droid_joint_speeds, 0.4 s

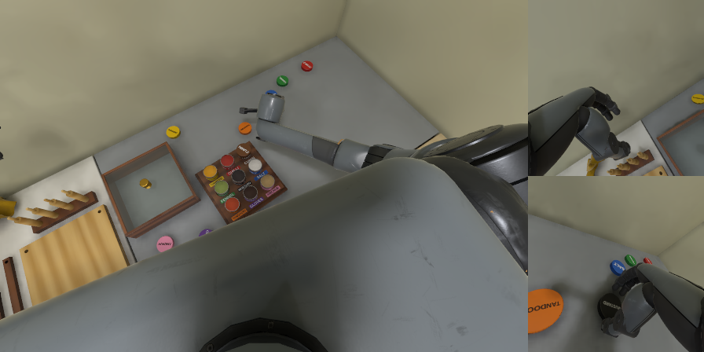R joints 15 27 -42 76 -8 -62 83, 577 -253 26, 1 -2 -100, 83 -56 2, 55, tips 17 11 123, 27 82 124, 6 82 124, -13 40 67. L joints 73 111 -82 113 -99 43 -141, 513 383 369, 1 -1 -100, -98 -19 -1, 53, tips 17 -12 124, 27 -81 125, 6 -81 125, -13 -41 66. Torso joints 880. Base. Head -23 69. Camera 102 -22 749, 33 -14 -93, -39 -92 0

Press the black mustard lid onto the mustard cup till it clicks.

[0.01, -0.03, -0.02, -0.11, -0.03, 0.07, 0.03, 0.57, 0.000, 0.009, 0.000, -0.001, -0.015, 0.001, 0.000, -0.013, 0.000, 0.000, 0.000, 0.000, 0.00, -0.01, 0.00, -0.01, 0.00, 0.00, 0.00, 0.45, 0.000, 0.000, 0.000, 0.000, 0.000, 0.000, 0.000, 0.000, 0.000, 0.000, 0.000, 0.000, 0.000, 0.000, 0.000, 0.000, 0.00, 0.00]
